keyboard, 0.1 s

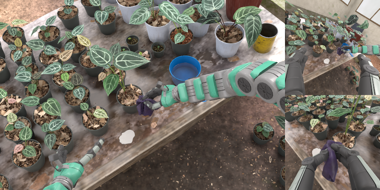R -66 1182 731, -78 59 20, 25 0 97, 0, tips 0 -8 146, 12 3 147, -12 5 147. L -268 985 444, 16 39 91, 92 -39 1, 126, tips 0 75 145, 12 -74 147, -12 -74 147. Camera 1355, -6 84 54, 100 7 0

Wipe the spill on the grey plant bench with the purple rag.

R> a16 s17 q1
